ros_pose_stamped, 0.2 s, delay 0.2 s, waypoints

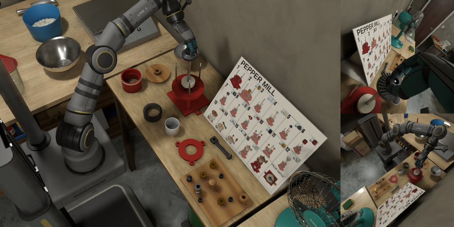R 554 56 300, 17 -9 -98, -12 -99 7, 22, tips 11 24 104, 17 56 105, 3 60 104. Base. Camera -2 -683 1183, 31 49 -81, 84 -54 0
pose: {position: {x: 0.5541, y: 0.0556, z: 0.3003}, orientation: {x: 0.993, y: -0.058, z: 0.089, w: 0.041}}
gripper: {position: 0.0217}
thumb: {thumb_x: 0.0112, thumb_y: 0.0239, thumb_z: 0.1036}
index: {index_x: 0.0171, index_y: 0.0562, index_z: 0.1051}
middle: {middle_x: 0.0034, middle_y: 0.0601, middle_z: 0.1045}
base: {forward: 0.0000, left: 0.0000, turn_left: 0.000}

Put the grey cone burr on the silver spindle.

pose: {position: {x: 0.5559, y: 0.0551, z: 0.3030}, orientation: {x: 0.995, y: -0.058, z: 0.073, w: 0.043}}
gripper: {position: 0.0070}
thumb: {thumb_x: 0.0156, thumb_y: 0.0481, thumb_z: 0.0947}
index: {index_x: 0.0168, index_y: 0.0381, index_z: 0.0982}
middle: {middle_x: 0.0037, middle_y: 0.0548, middle_z: 0.1031}
base: {forward: 0.0000, left: 0.0004, turn_left: 0.000}
